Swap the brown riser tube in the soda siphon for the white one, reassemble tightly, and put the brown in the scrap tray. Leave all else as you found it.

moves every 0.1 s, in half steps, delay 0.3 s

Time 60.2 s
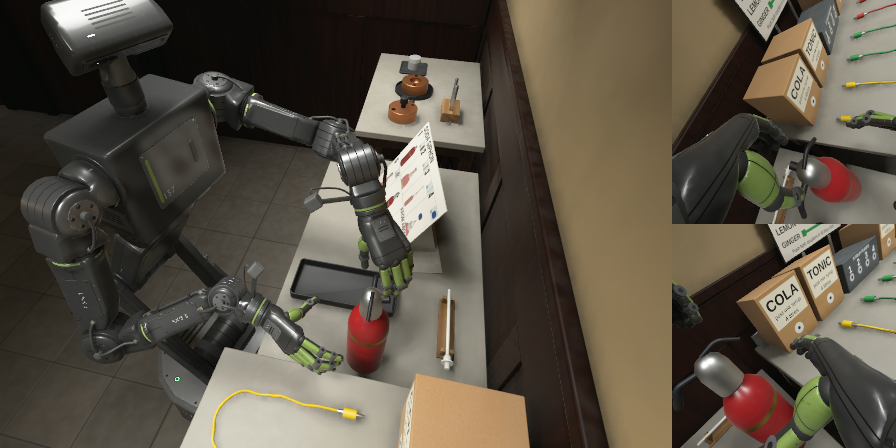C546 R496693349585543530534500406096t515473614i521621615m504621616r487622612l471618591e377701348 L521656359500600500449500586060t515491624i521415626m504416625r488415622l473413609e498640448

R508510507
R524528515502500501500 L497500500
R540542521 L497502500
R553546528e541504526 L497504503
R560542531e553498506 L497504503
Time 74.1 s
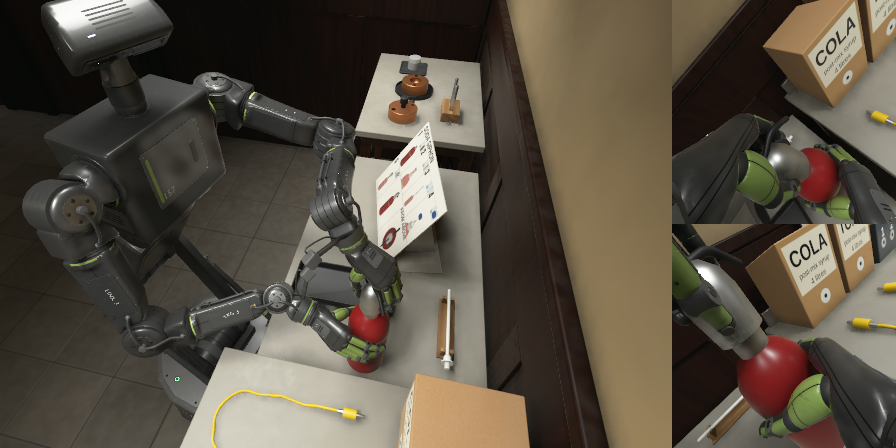C546 R520710359584544531534500406089t514498625i520604623m504600626r487601622l472605601e398700351 L520675358500600500412500548041t515481624i522424625m504424625r488432621l472429609e498639447

L499494502
L498470506
L497448516500504500500t503464488r500500501
L489456552500516500500
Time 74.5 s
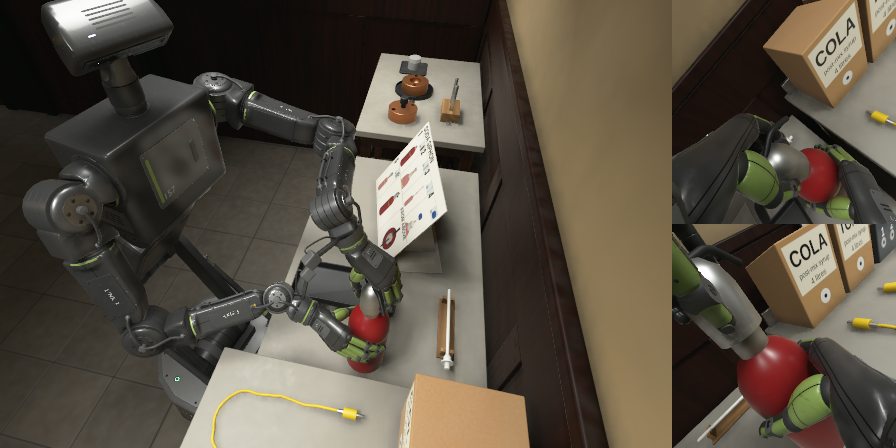C546 R520710359584544531534500406089t514498625i520604623m504600626r487601622l472605601e398700351 L520675358500600500413500549041t515481624i521424625m504424626r487433621l472429609e498638447

L483482589500530500500
L482500609500536500500r500499500
L481506610500536500500
L480518605500536503500e496512624
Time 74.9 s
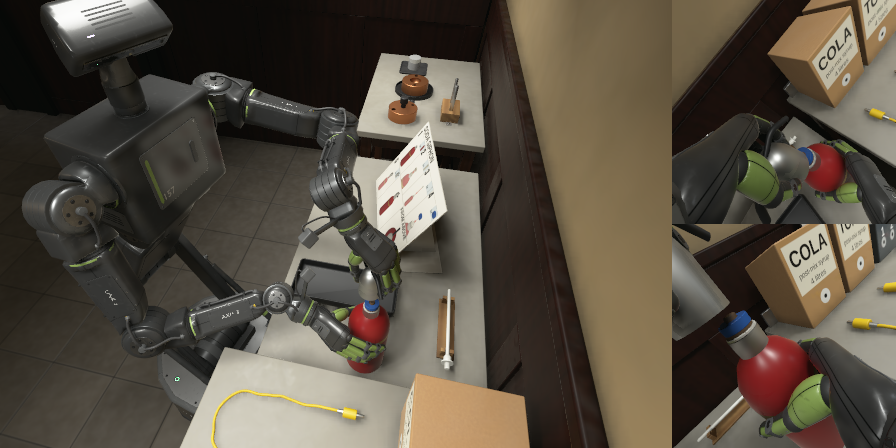C546 R520710359584544531534500406089t515498625i520604623m504599626r487601622l472605601e398700351 L519668365500600500417500555041t515480624i521424625m504424626r487432622l472429609e500636452

L480530596500538503500r500502499
L479544594502538501500
L482556591502538501500
L482564588500536503500
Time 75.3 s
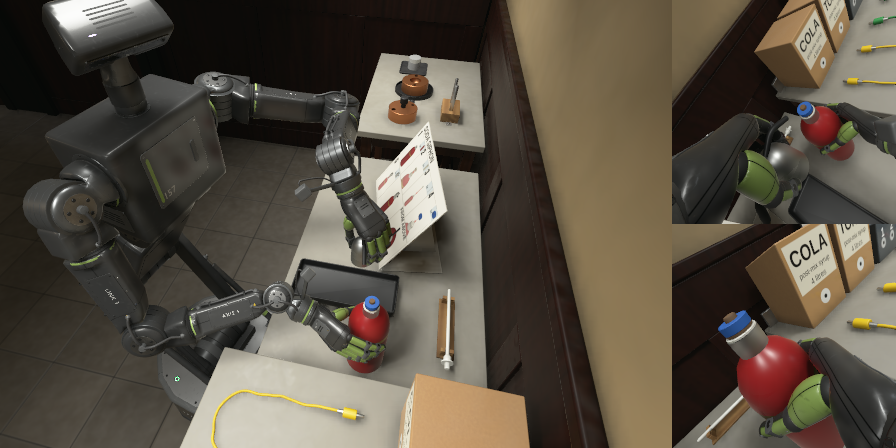C546 R520710359584544531534500406089t514498625i520604623m504600626r487601622l472605601e398700351 L515671388500600500435501576041t515480624i521424625m504424626r487431622l472429609e502639479

L483566586499536502500
L482564585500536500500
L482566585500536500500
L482566585500536500500
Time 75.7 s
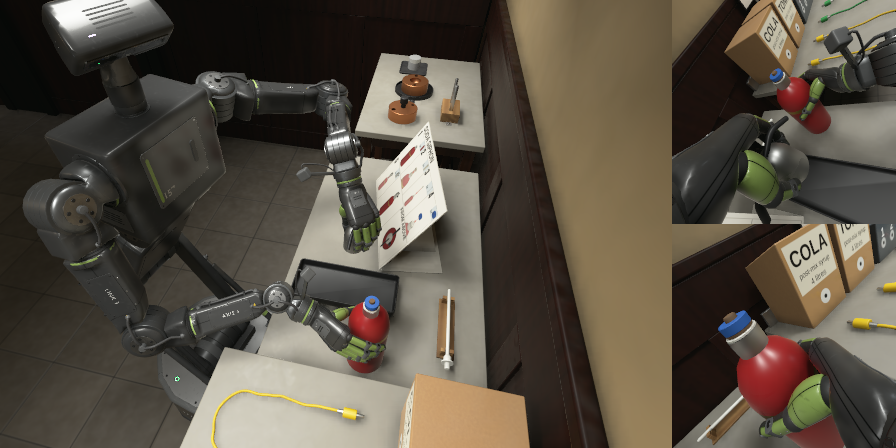C546 R520710359584544531534500406089t514498625i520604623m504600626r487601622l472605601e398700351 L511683408500600500458500591041t515480624i521424625m504424626r487432621l472429609e495643502

L485566585500538500500
L485566585502538501500
Rt500530501i501494502r500489502 L485566585502536501500
L482566585500536500500
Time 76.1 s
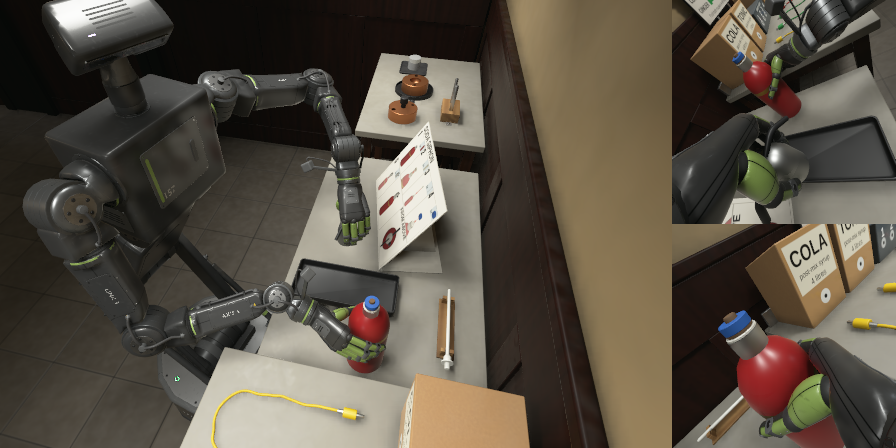C546 R520710359584544531534500406089t514498625i520604623m504600626r487601622l472605601e398700351 L508698426500600500484500599041t515480624i521424625m504424626r487432621l472429609e484643520

L482566582500536500500
L485570569500532500500
L488574553500526500500t502464488m501513496r500502500
L492572530
